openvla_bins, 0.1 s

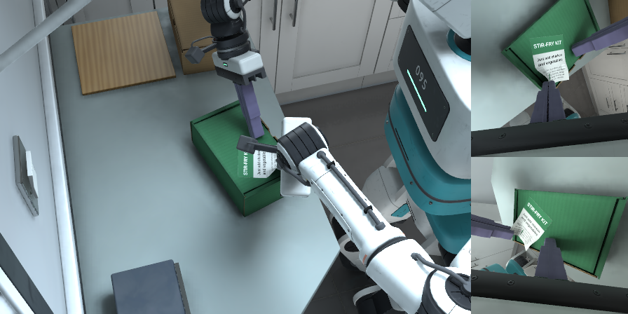R 42 -54 1190, 26 87 41, -43 -27 86, 0. L 102 18 1124, 1 12 99, 3 -99 12, 0. Base. Camera 1931, 0 -59 -81

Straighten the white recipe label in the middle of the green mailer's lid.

128 128 128 128 128 128 0 127 127 126 131 132 125 8 128 128 128
